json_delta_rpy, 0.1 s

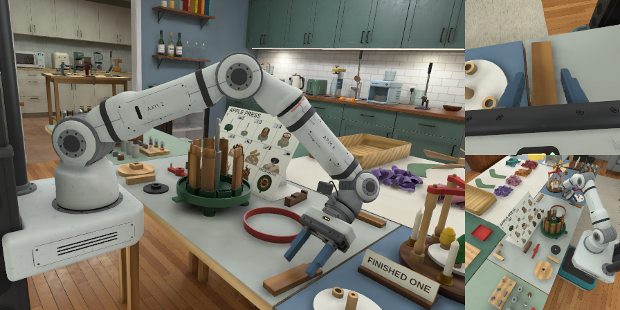R 356 -450 39, -77 5 -64, 7 100 0, 52. Base. Camera -151 -797 428, 63 73 -26, 77 -63 7

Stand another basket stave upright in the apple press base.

{"arm": {"position": {"x": -3.1, "y": -0.1, "z": -6.8}}}
